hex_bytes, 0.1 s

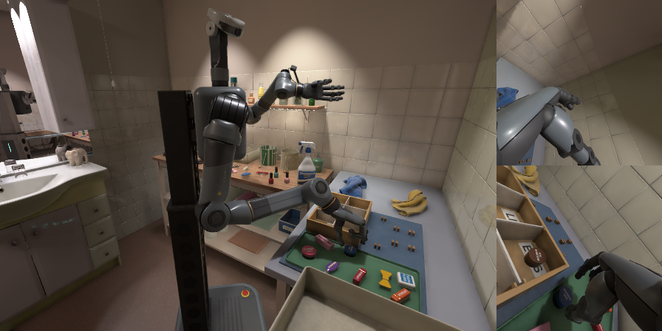R 352 488 638, 13 97 -22, 97 -17 -19, 33, tips 17 12 123, 27 80 125, 6 44 75, -13 40 67. L 366 -16 1001, 70 -14 -70, -71 -30 -64, 96, tips 17 13 122, 29 -106 123, 6 -107 125, -18 -107 121. Base. Camera 552, 0 32 95, 100 1 0

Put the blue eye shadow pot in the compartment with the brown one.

80F7EB830800800800A74800800800800800800800800800800800800800800800800800800000800800800800800800800800800800800800800800800
